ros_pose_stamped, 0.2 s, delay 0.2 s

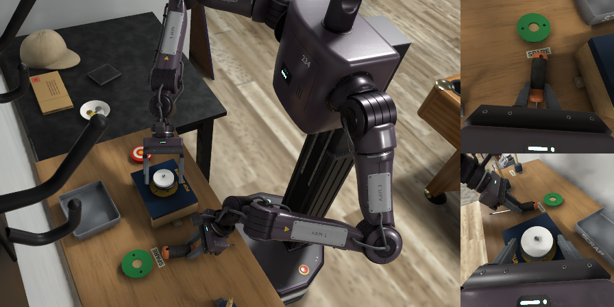R 503 31 92, 19 74 -64, 97 -25 0, 84. L 481 227 19, 53 -8 -85, -16 -99 0, 28. Base. Camera 681 708 1047, -32 -57 -76, -93 36 12
right_pose: {position: {x: 0.5034, y: 0.0315, z: 0.0916}, orientation: {x: -0.716, y: -0.554, z: -0.336, w: 0.259}}
right_gripper: {position: 0.0838}
left_pose: {position: {x: 0.4809, y: 0.2272, z: 0.0187}, orientation: {x: 0.957, y: -0.077, z: 0.277, w: 0.021}}
left_gripper: {position: 0.0284}
base: {forward: 0.0000, left: 0.0000, turn_left: 0.000}

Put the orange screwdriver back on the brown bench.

right_pose: {position: {x: 0.5036, y: 0.0316, z: 0.0915}, orientation: {x: -0.716, y: -0.554, z: -0.336, w: 0.259}}
right_gripper: {position: 0.0457}
left_pose: {position: {x: 0.4811, y: 0.2273, z: 0.0180}, orientation: {x: 0.958, y: -0.076, z: 0.277, w: 0.021}}
left_gripper: {position: 0.0604}
base: {forward: 0.0000, left: -0.0001, turn_left: 0.000}
